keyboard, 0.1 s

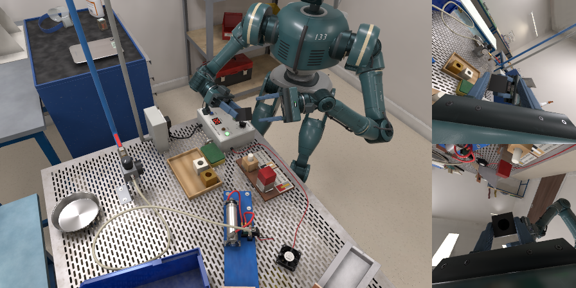R 82 671 774, 69 13 -72, 59 48 65, 43. L 152 626 745, -99 9 -11, -14 -72 68, 60. Base. Camera 892, 0 73 68, 100 -1 0

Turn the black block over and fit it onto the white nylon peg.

R> k1 x10
